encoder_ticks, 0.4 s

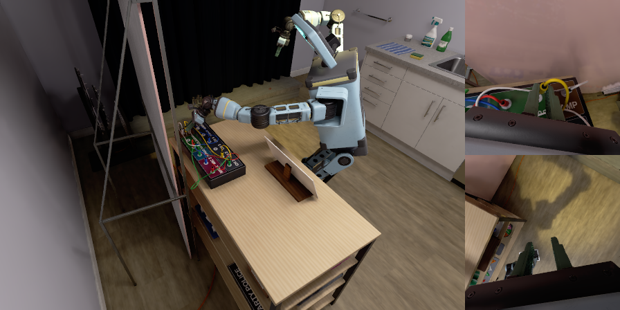R joints 14 131 20 111 -57 71 -150, 443 -371 360, 25 0 -97, 1 -100 1, 33. L joints 105 30 -84 47 48 -60 56, 780 404 157, 60 35 -73, 49 -87 -1, 13. Torso joints 444. Base. Camera 92 1524 1086, 26 -70 -66, -94 -34 0
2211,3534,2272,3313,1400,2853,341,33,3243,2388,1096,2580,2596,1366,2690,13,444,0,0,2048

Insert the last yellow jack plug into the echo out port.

2211,3534,2272,3313,1400,2853,341,33,3222,2381,1097,2567,2584,1386,2697,1,444,0,0,2048
